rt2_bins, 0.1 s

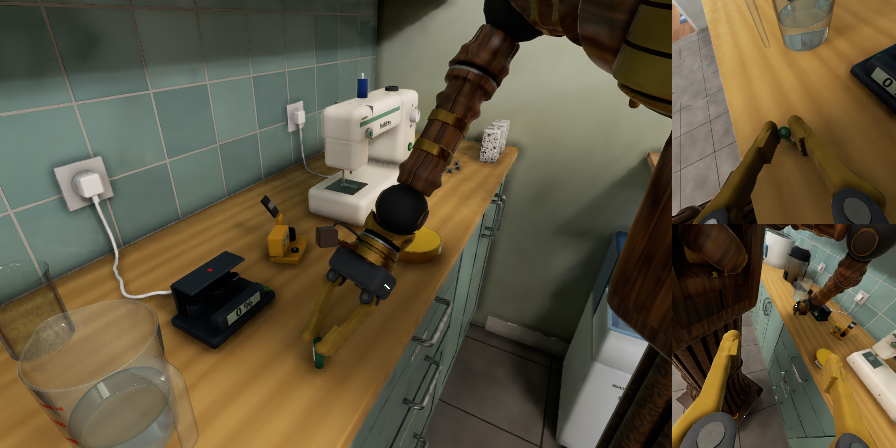R 347 -88 310, -36 85 -38, 92 40 3, 100. L 218 459 50, -44 61 -65, 81 59 0, 12. Camera -139 477 416, 87 -10 -48, -12 -99 -1

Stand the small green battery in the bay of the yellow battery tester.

0 128 128 128 128 128 128 0 129 128 133 128 128 128 255
